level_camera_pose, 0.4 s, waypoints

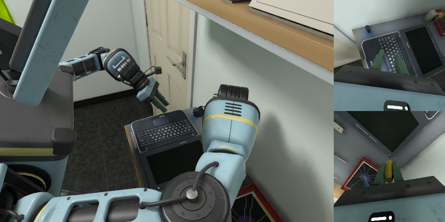R 154 521 413, 0 100 1, 26 -1 97, 19. L -27 517 642, 63 77 -12, -19 0 -98, 31. Base. Camera 663, -2 65 76, 100 3 0
R538630353500600501526499597019 L493629410563577488481500402031 B500500500

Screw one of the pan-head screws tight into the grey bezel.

R538631353500600501466499594000
